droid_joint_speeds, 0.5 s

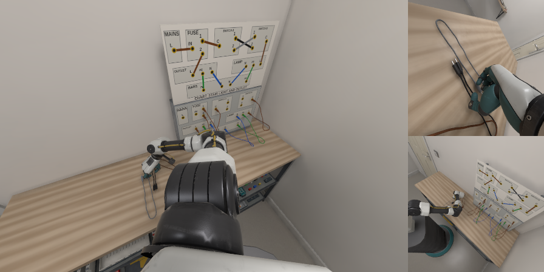R joints -14 59 86 91 -49 -75, 346 -497 30, 13 -13 -98, 61 79 -2, 11, tips 17 28 106, 18 65 108, 7 43 74, -10 40 66, -21 39 60. Torso joints 462. Base. Head -84 43. Camera -2 -90 750, 8 -73 -68, -99 -10 0

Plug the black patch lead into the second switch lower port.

[0.14, -0.23, 0.37, -0.80, -0.90, 0.98, 0.89, 0.000, 0.000, 0.000, 0.000, 0.000, 0.000, 0.000, 0.000, 0.000, 0.000, 0.000, 0.000, 0.000, 0.000, 0.000, 0.000, 0.000, 0.000, 0.000, 0.00, 0.00]
